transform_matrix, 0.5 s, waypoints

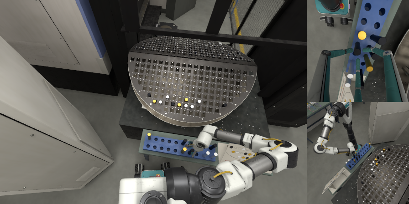R 253 -325 174, 0 0 -100, 90 -44 0, 36, tips 0 -24 199, 22 12 199, -21 13 199. Base. Camera 38 -14 1366, 48 -1 -88, -4 -100 -1
matrix: 0.444 0.896 -0.002 0.253 0.896 -0.444 -0.001 -0.325 -0.002 -0.002 -1.000 0.174; gripper: 0.036; thumb: 0.000 -0.024 0.199; index: 0.022 0.012 0.199; middle: -0.021 0.013 0.199
base: 0.000 0.000 0.000

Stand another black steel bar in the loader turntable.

matrix: 0.445 0.896 -0.003 0.254 0.896 -0.445 -0.001 -0.325 -0.002 -0.002 -1.000 0.150; gripper: 0.026; thumb: 0.000 -0.023 0.199; index: 0.014 0.008 0.199; middle: -0.016 0.009 0.199
